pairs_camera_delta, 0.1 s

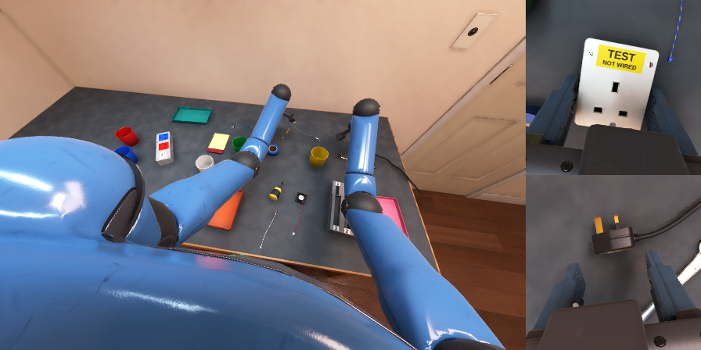R 423 -161 766, 40 21 89, 51 76 -41, 62. L 7 -201 852, -28 46 84, 22 -82 52, 68. Base. Camera 635, 0 -54 -84

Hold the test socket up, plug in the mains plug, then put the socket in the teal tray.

R: position x=+7 y=+1 z=+9 rotation rx=+1.1 ry=-0.7 rz=+0.1 grip=-2 | L: position x=-8 y=-2 z=+0 rotation rx=-2.5 ry=+10.1 rz=-6.5 | base forward=+0 left=+0 turn_left=+0.0
